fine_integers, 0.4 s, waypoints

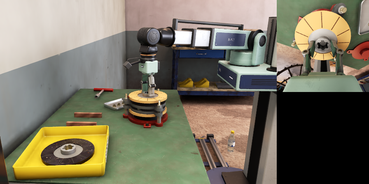R 561 355 117, 0 0 -100, 49 -87 0, 46. Base. Camera 545 1320 401, 6 -96 -28, -100 -6 0
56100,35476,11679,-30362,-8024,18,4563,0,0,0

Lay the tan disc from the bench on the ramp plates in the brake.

56087,35472,10696,-30360,-8025,14,3579,-2,11,0
